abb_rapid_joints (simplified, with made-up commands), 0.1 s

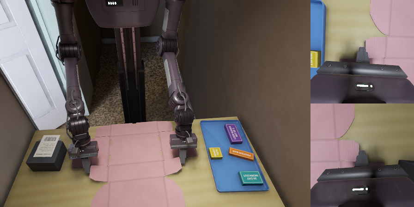R joints 0 9 -12 73 -5 -46 14, 504 -205 31, 42 2 -91, 6 -100 1, 0. L joints -1 -8 6 73 5 -46 -16, 503 206 31, 42 -2 -91, -5 -100 -1, 0. Torso joints 937. Base. Camera 954 27 824, -72 9 -69, 11 99 1
T_ROB_R: MoveAbsJ [-0.4,8.5,-12.1,72.6,-4.8,-46.0,14.5], v10, fine, tool0;
T_ROB_R: g_MoveTo 0.0;
T_ROB_L: MoveAbsJ [-1.4,-8.1,6.2,72.8,5.2,-45.9,-15.8], v10, fine, tool0;
T_ROB_L: g_MoveTo 0.0;
Set_torso [937.5];
Set_base [0.0,0.0,0.0];

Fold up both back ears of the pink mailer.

T_ROB_R: MoveAbsJ [-1.5,7.5,-13.8,76.6,-0.4,-49.3,15.8], v200, fine, tool0;
T_ROB_R: g_MoveTo 0.2;
T_ROB_L: MoveAbsJ [-2.8,-8.0,2.0,76.4,9.4,-47.7,-12.7], v200, fine, tool0;
Set_base [0.0,0.1,0.0];
